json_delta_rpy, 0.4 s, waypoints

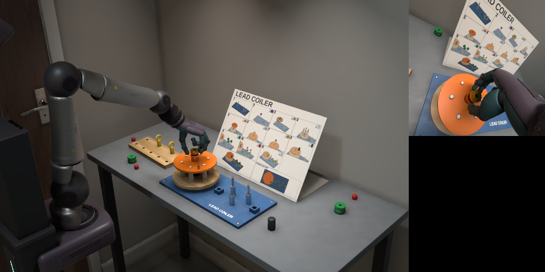R 509 -57 937, -1 0 -100, 92 -39 -1, 32, tips 15 23 124, 24 70 125, 6 70 125, -10 40 64, -21 38 57. Base. Camera -463 -1225 1733, 59 68 -44, 74 -68 -5

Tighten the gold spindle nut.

{"arm": {"position": {"x": 1.3, "y": -1.7, "z": 1.1}, "rotation": {"roll": 0.3, "pitch": -0.4, "yaw": 33.0}, "thumb": {"thumb_x": 0.2, "thumb_y": 0.2, "thumb_z": 0.0}, "index": {"index_x": 0.0, "index_y": -0.8, "index_z": -0.1}, "middle": {"middle_x": 0.0, "middle_y": -0.4, "middle_z": -0.1}, "ring": {"ring_x": 0.0, "ring_y": 0.0, "ring_z": 2.3}, "little": {"little_x": -0.3, "little_y": 0.7, "little_z": 0.9}}, "base": {"forward": 0.2, "left": -0.7, "turn_left": 0.0}}
